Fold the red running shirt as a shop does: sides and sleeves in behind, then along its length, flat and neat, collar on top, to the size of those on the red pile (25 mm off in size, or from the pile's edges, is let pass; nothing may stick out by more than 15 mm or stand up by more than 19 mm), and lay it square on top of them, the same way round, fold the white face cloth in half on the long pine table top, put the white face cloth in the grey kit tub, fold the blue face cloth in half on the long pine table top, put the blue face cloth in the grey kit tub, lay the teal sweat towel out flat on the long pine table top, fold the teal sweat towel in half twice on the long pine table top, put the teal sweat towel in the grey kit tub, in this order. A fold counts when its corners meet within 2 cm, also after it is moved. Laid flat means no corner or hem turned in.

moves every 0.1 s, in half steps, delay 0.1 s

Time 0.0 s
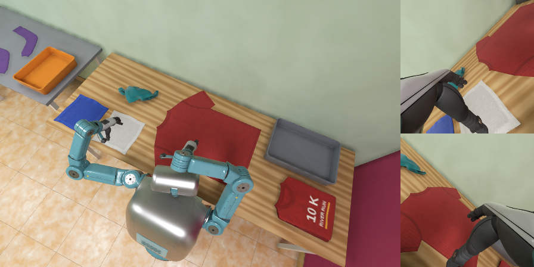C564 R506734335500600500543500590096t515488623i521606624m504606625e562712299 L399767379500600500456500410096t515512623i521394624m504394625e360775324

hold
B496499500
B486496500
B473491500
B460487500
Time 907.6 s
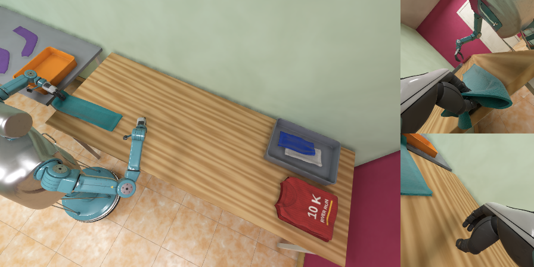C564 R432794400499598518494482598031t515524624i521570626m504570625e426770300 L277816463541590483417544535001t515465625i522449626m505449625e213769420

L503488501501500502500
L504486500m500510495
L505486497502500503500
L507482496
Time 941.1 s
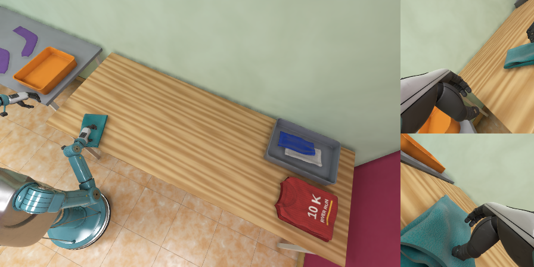C564 R346814393507593537516462591063t515508624i521585626m504586625e369807292 L262784430517597520437526427037t515479624i521427626m504427625e183759359

R489502486500506500500
R493500488
R495500491500504500500
R497502495
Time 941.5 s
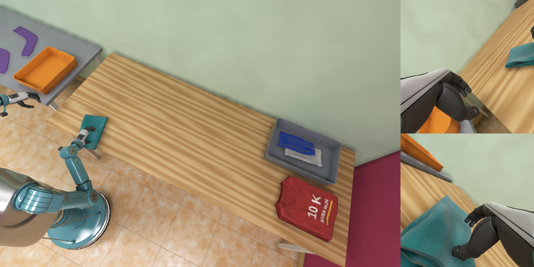C564 R344814390508593537520462590063t515508624i521585626m504586625e365808290 L262784430517597520437526427037t515479624i521427626m504427625e183759359

hold
Rt500499500
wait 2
R499500498
R498500497500498500500
R498500492
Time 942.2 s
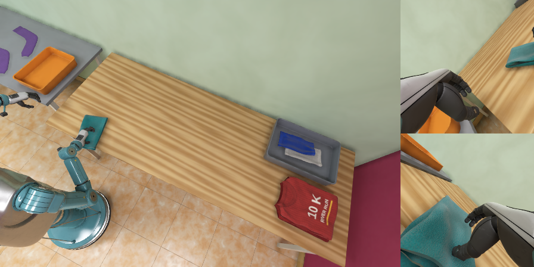C564 R344814390509593537521462590062t515508624i521585626m504586625e365808290 L262784430517597520437526427037t515479624i521427626m504427625e183759359

R499498491
R499494494
R499492498
hold
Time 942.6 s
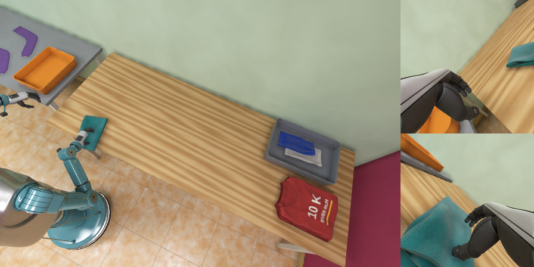C564 R343814388508593537520462590062t515508624i521585626m504586625e365808289 L262784430517597520437526427037t515479624i521427626m504427625e183759359

R501496502
Rt500501500
hold
hold
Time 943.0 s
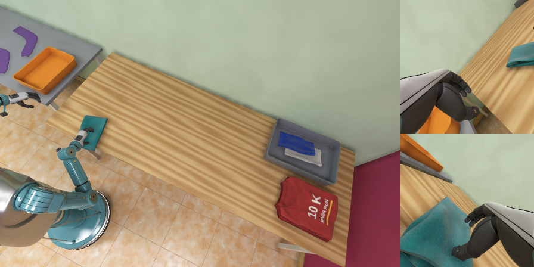C564 R343813388508593537520462590062t515508624i521585626m504586625e365808289 L262784430517597520437526427037t515479624i521427626m504427625e183759359

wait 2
R499498498t500496500i500504500m501504500
R499494498502498499500t500490500i500510500m501509500
R499490498503494498500t500487500i500512500m500512500
R498486501504492500500t500491500
R498484501504492500500
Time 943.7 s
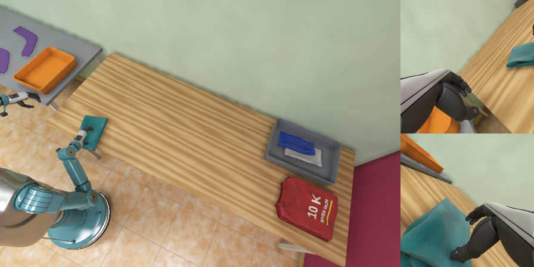C564 R343811388508592538519461590080t515499625i521595626m504594625e366808289 L262784430517597520437526427037t515479624i521427626m504427625e183759359

R498484501504492500500
R499484498504492500500
R499486498504494500500
R500488500504496500500
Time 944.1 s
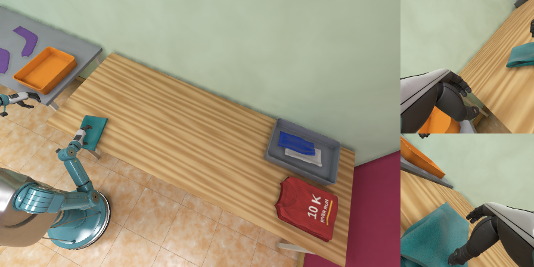C564 R343808388506591541513458590088t515495625i521598626m504599625e368807289 L262784430517597520437526427037t515479624i521427626m504427625e183759359

R498492501502496499500
R498496501502498499500
hold
hold
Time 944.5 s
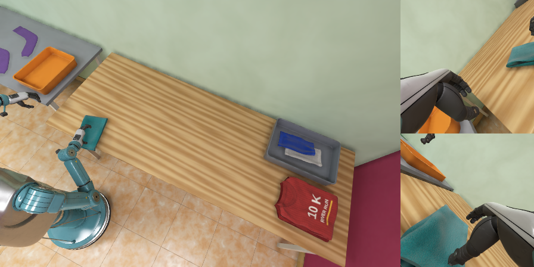C564 R343806388506590543511456589088t515495625i521598626m504599625e369807289 L262784430517597520437526427037t515479624i521427626m504427625e183759359

hold
B491498500
B476496502
B462493503
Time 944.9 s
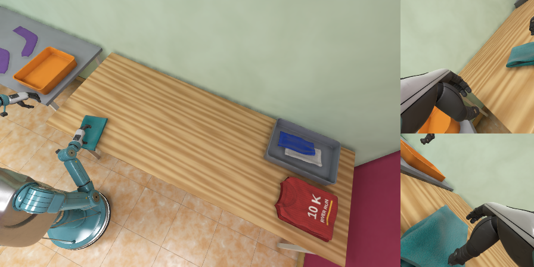C564 R342806388506590543511456589088t515495625i521598626m504599625e369807288 L262785429517597519437526427037t515479624i521427626m504427625e183759358

B457492503
B463494502
B479497502
hold
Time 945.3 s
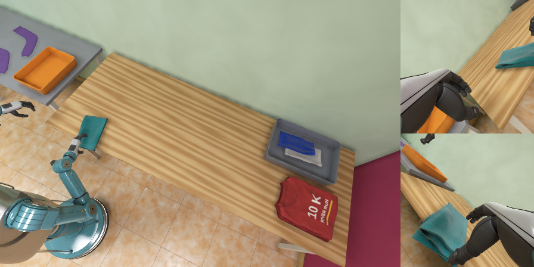C564 R340806370505590544510456589088t515495625i521598626m504599625e368807271 L260784411517597520437526427037t515479624i521427626m504427625e181759340

hold
hold
hold
hold
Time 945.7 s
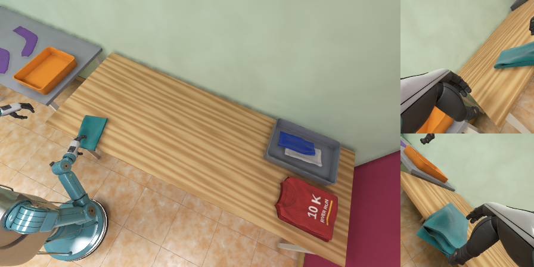C564 R340806370505590544510456589088t515495625i521598626m504599625e368807270 L259784410517597520437526426037t515479624i521427626m504427625e180760339

hold
R499504498502500499500
R500506496504500500500
R500512493509500499500
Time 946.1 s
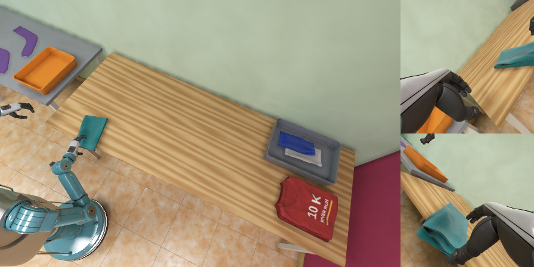C564 R340806370505590544510456589088t515495625i521598626m504599625e368807270 L259784410517597520437526427037t515479624i521427626m504427625e180759339

R502516492513500499500
R500524488516500500500
R500528488518502499500
R501528490520502497500
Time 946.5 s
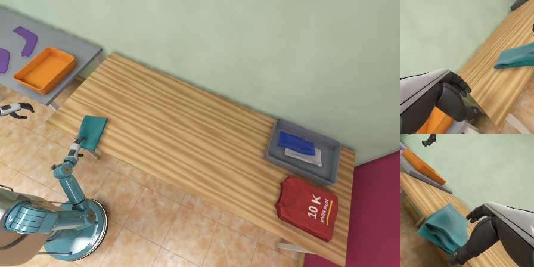C564 R340810368506585552510448585088t515495625i521598626m504599625e368808262 L259784410517597520437526427037t515479624i521427626m504427625e180759339

R499528491520500497500
R501526495520500497500
R500526496520500497500
R499524498515500498500
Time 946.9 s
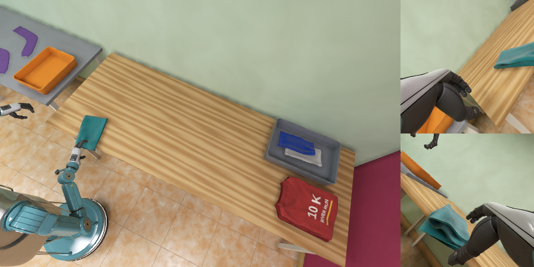C564 R340815367507577563509437577088t515495625i521598626m504599625e364808252 L259784410517597520437526427037t515479624i521427626m504427625e180759339

R500524500511500498500
R502522503509500499500e481502488
R500522504509500499500e484500493
R499518505509500499500e487500498
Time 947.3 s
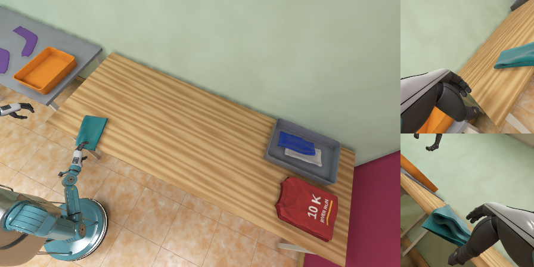C564 R340820367508571570508430571088t515495625i521598626m504599625e359809247 L259784410517597520437526427037t515479624i521427626m504427625e180760339

R499516505507500500500e490502499
R500512504504500500500e497502502
R502508503e504500502
Re505500504
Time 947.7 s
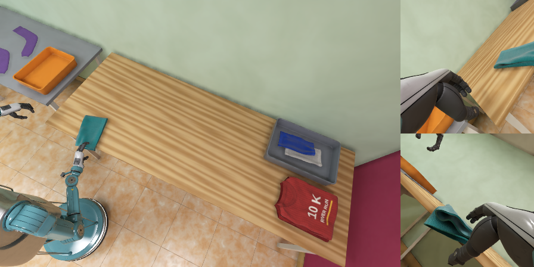C564 R340823368508567573508426567088t515495625i521598626m504599625e357809247 L259784410517597520437526427037t515479624i521427626m504427625e180760339

hold
hold
hold
hold
R501500502t500497500i500503500m500503500e505498504
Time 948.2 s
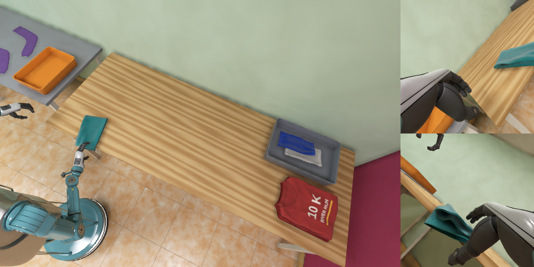C564 R340823368509567574508426567088t515495625i521598626m504599625e357809247 L259784410517597520437526427037t515479624i521427626m504427625e180760339

R500502504t500493498i500506499m500508500e511498507
R502504508502500499500i500506499e512500512
R503508512503500501500e508502514
R503508517503500501500t500499500e502502515
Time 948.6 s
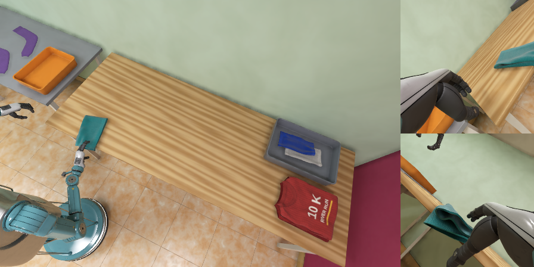C564 R341824369509567574508425566096t515488623i521605624m504606625e359809249 L259784410517597520437526427037t515479624i521427626m504427625e180759339

R505508520504500500500e496502516
R505504523e499502522
R505504523502500499500e507502524
R504502526e512500528
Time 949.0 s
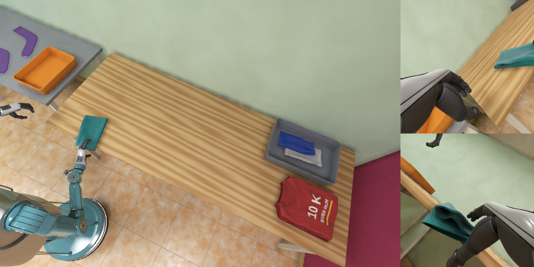C564 R341825374509565576508424564096t515488623i521604625m504606625e359809252 L259784410517597520437526427037t515479624i521427626m504427625e180759339

R506500525e515500528
R505498527e510500529
R503500528e502500527
R503500528e498500527
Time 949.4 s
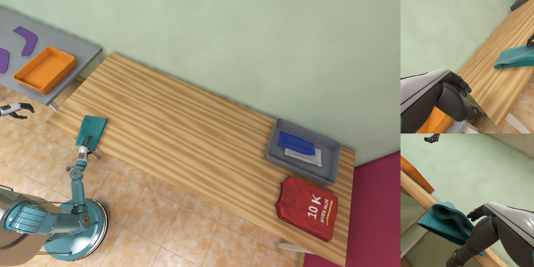C564 R342825379509564576507424564096t515488623i521604625m504606625e361809258 L259784410517597520437526427037t515479624i521427626m504427625e180760339

R503498528e499498526
R501500525e505498527
R501498521e510496524
R502500515e514496519
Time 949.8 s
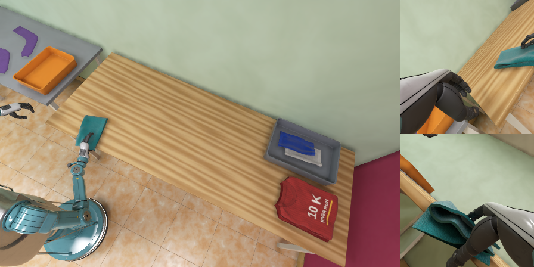C564 R343825385509565576507424564096t515488623i521604625m504606625e361809264 L259784410517597520437526427037t515479624i521427626m504427625e180759339

R501500509e514496515
R500500504e510498508
hold
hold
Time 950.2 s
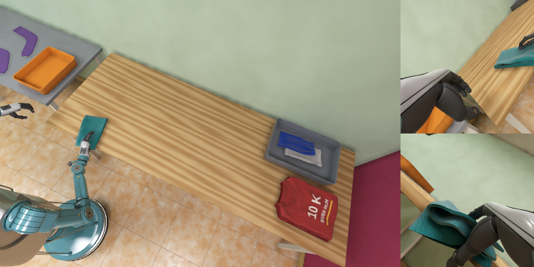C564 R343825387509565576507424564096t515488623i521604625m504606625e364808267 L259784410517597520437526427037t515479624i521427626m504427625e180760339

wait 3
R500498496498500501500t500504501i500496501m500496500
R498494489t500509501i500491501m500490500
R499494487496500500500t500511501i500490500m500488500
R499492487494500501500t500513500m500488500
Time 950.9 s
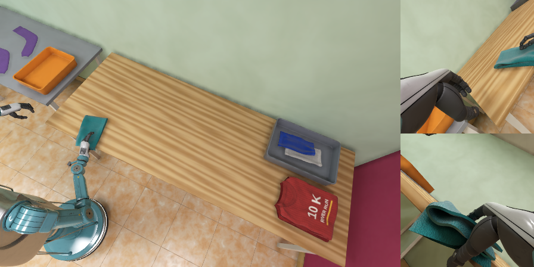C564 R343825386509565575508424565092t515492624i521597627m504602625e365808266 L259784410517597520437526427037t515479624i521427626m504427625e180759339

R498492489494500501500t500512500i500497498m500488500
R499492491496500500500t500512500i500494499m500488500
R499492494496500500500t500498500i500489500m500488500
R500492496496500500500i500489500m500494500
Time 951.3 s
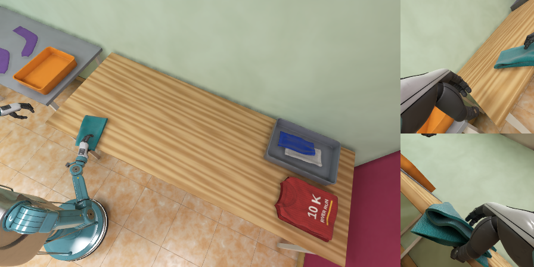C564 R343823383508568573508427568068t516505624i521590626m504586625e367808265 L259784410517597520437526427037t515479624i521427626m504427625e180759339

R501492497496500500500i500490500m500495500
R501494497495500499500i500495500m500496500
R499494498495500499500t500505501i500499500m500499500
R498492497494500501500t500516500i500494499m500496499
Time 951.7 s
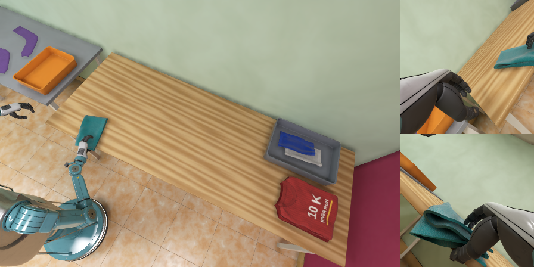C564 R343822382509571570508429570061t515501624i521577626m504578625e369807266 L259784410517597520437526427037t515479624i521427626m504427625e180759339

R500492496494500501500t500505500i500499500m500499500
R501494497496500500500t500506499
R499494498496500500500t500504499
R499494498496500500500t500505500
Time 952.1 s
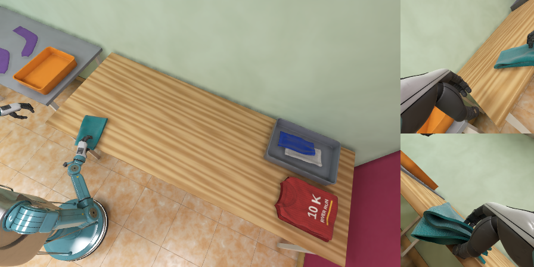C564 R342820382508573567509432573050t515510625i521575625m504576625e371806267 L259784410517597520437526427037t515479624i521427626m504427625e180759339

R501492497496500500500t500502500i500499500
R499492498496500500500t500510499i500492499m500496499
R499494498494500501500t500503500i500501500m500501500
R499494498494500501500i500503500m500501500
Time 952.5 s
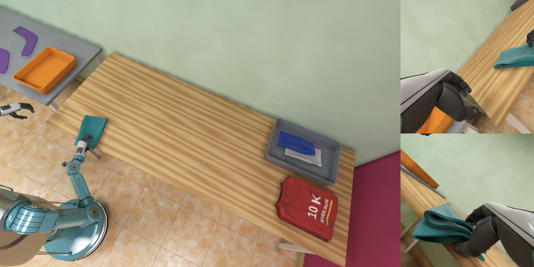C564 R342819381508575565509434575046t515515624i521575626m504576625e373806268 L259784410517597520437526427037t515479624i521427626m504427625e180759339

R501494497496500500500
R502496499496500500500
R500498500
hold
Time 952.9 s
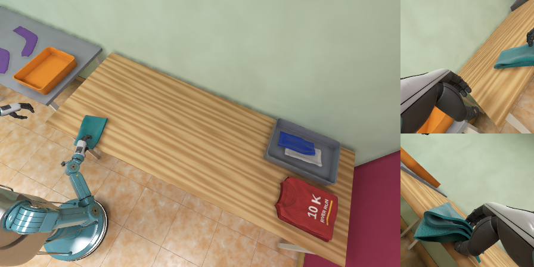C564 R342818381508578562509437577043t515518624i521576625m504576625e374805269 L259784410517597520437526427037t515479624i521427626m504427625e180759339

hold
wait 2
R500500500497500499500t500502500i500498500m500499500
R500502500496500500500t500505500i500495500m500495500
R502502499494500501500i500495500
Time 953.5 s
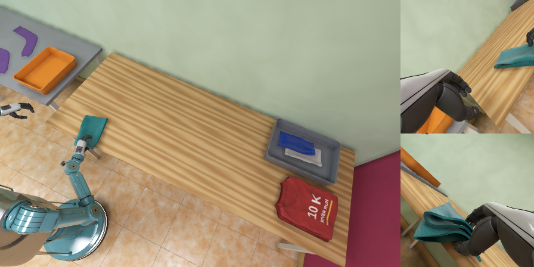C564 R342818381508579561509439578043t515518624i521576625m504576625e374805270 L259784410517597520437526427037t515479624i521427626m504427625e180759339

R501502497494500501500t500504500i500495500m500495500
R499500498496500500500t500504500i500495500m500495500
R499500498496500500500t500504500i500495500m500495500
R501498497496500500500t500504500i500495500m500495500
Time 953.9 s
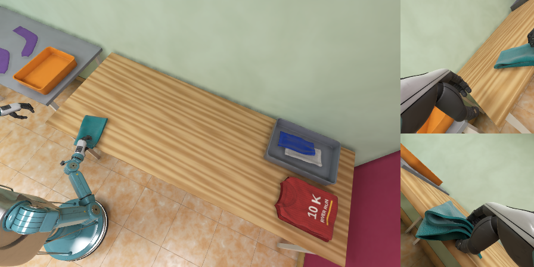C564 R342818380507581558510442581031t515523624i521569625m504569625e375804271 L259784410517597520437526427037t515479624i521427626m504427625e180759339

R501498497496500500500t500504500i500495500m500495500
R501500497496500500500t500504500i500495500m500495500
R499500498494500501500t500505500i500494500m500495500
R499500498t500505500i500494500m500495500
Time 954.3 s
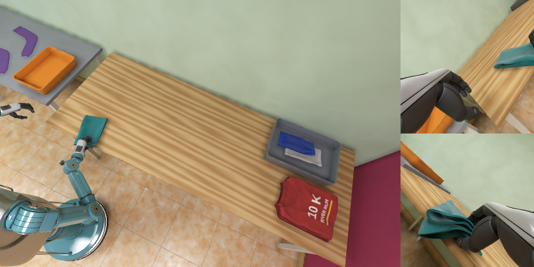C564 R342818380507583556510444582022t515527624i521564626m504564625e376804272 L259784410517597520437526427037t515479624i521427626m504427625e180759339

R500500496496500500500t500505500i500494500m500495500
R499502494t500505500i500493500m500495500
R500502496t500506499i500492499m500494499
Rt500507499i500490498m500494499
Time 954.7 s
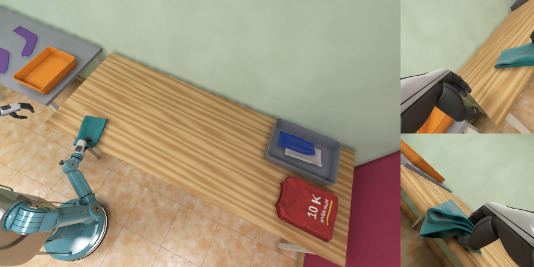C564 R342818379506585553510447584014t515530625i521559626m504559626e376804272 L259784410517597520437526427037t515479624i521427626m504427625e180759339

R501502497t500503499i500495498m500493499
Rm500493499
Rm500493499
R500502500t500511498i499492498m501496498
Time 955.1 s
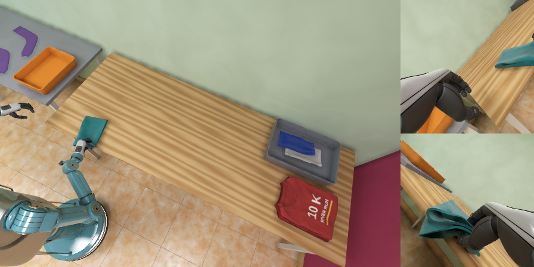C564 R342818378506585553510447584012t515529625i522556627m504555627e376804272 L259784410517597520437526427037t515479624i521427626m504427625e180759339

Rt501522494i498486495m501494496
Rt503532488i498479491m501490494
Rt503533487i498477490m501488494
Rt504531487
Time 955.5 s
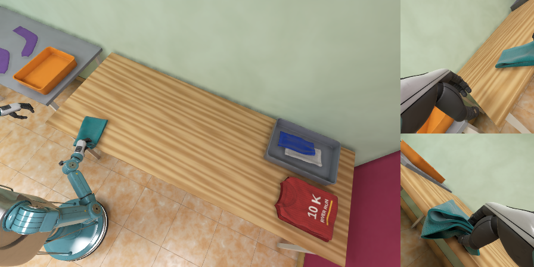C564 R342818378506585553510447584007t514533625i519555626m504555626e376804272 L259784410517597520437526427037t515479624i521427626m504427625e180759339

hold
Rt504531487m500487494
hold
R500502500t504532487i499477490
R500500500m501487493
R500498500497500499500
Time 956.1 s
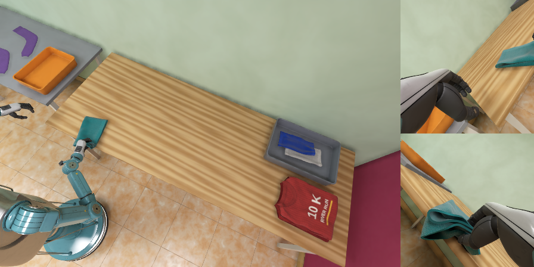C564 R342818378506585553510447584007t514533625i520554626m503555627e376804272 L259784410517597520437526427037t515479624i521427626m504427625e180759339

R500494500496500500500m501486493
R498490501
R499484503498500501500t504533486i499477489
R500480504497500502500
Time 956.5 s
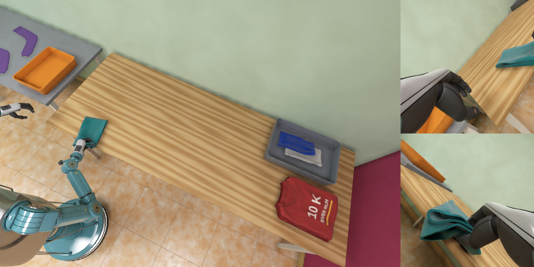C564 R342817378506586551510448585006t514532625i520554626m501554626e376803273 L259784410517597520437526427037t515479624i521427626m504427625e180760339

R500476504496500500500
R501472506496500500500
R501466509496500500500
R502464511496500500500e508486533
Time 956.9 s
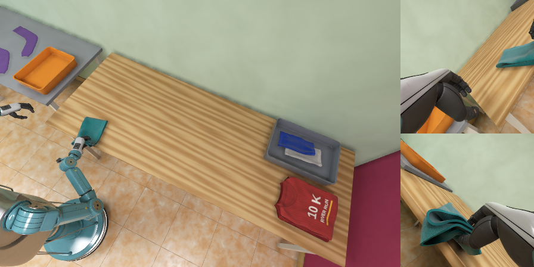C564 R342811379506587549510451587006t514532625i520554626m501554626e377802276 L259784410517597520437526427037t515479624i521427626m504427625e180759339

R503460512496500500500
R501458513494500501500
R500456516491500501500
R503454520491500501500
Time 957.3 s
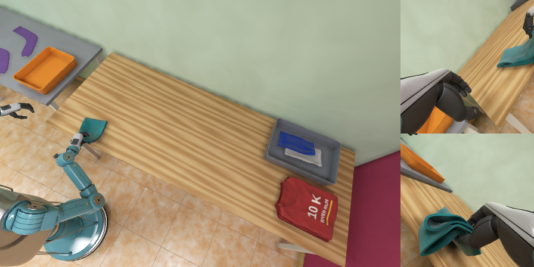C564 R342803382505589545511455589006t514532625i520554626m501553626e378800283 L259784410517597520437526427037t515479624i521427626m504427625e180759339

R504450526491500501500
R504448530489500502500
R503446536489500502500
R504446537489500502500i499477490
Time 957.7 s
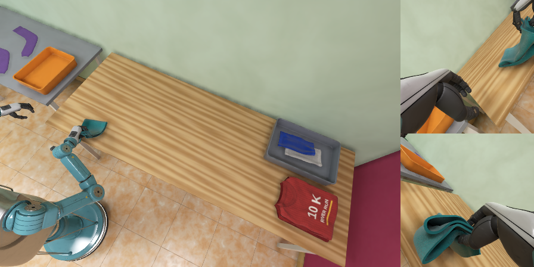C564 R343793387504592538511461592006t514532625i520553626m501553626e377795294 L259784410517597520437526427037t515479624i521427626m504427625e180759339

R504444537489500502500
R506446536491500501500
R505448539491500501500t505535486
R506452541491500501500m504487494
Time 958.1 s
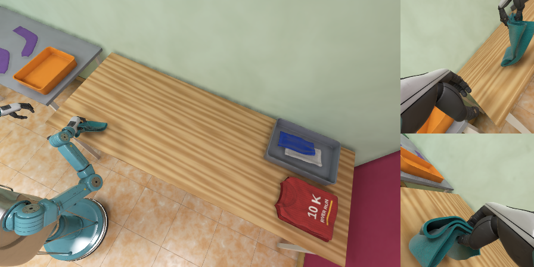C564 R344782395504595532511468594006t514531625i520553626m501553626e375787307 L259784410517597520437526427037t515479624i521427626m504427625e180759339

R504454542493498500500e503444547
R504456542494498501500e513436544
R507456542494500501500i498477489e512434542
R505456544494500501500e507434538
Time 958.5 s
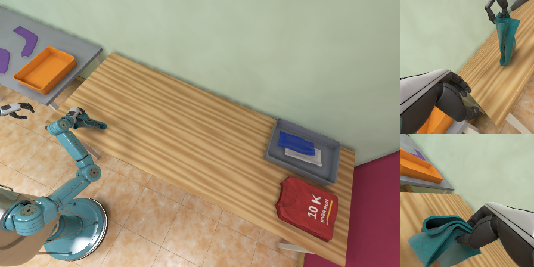C564 R345772404503597526510474596006t514531626i520552626m504553627e375775317 L259784410517597520437526427037t515479624i521427626m504427625e180759339

R506456541494498501500e502438534
R510456536494498501500t504536485
R512458528496498500500
R513458522499496498500
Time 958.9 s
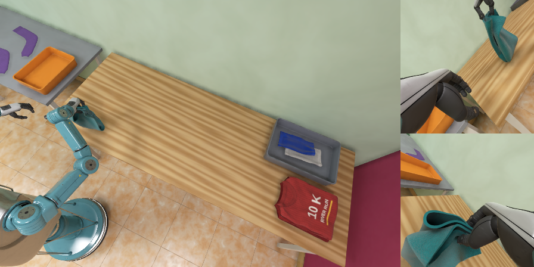C564 R346764411502598522510478597006t515531626i522552626m504553627e375763325 L259784410517597520437526427037t515479624i521427626m504427625e180760339

R517456516502494499500
R519456512503494501500
R521458508503494501500
R522462505503494501500
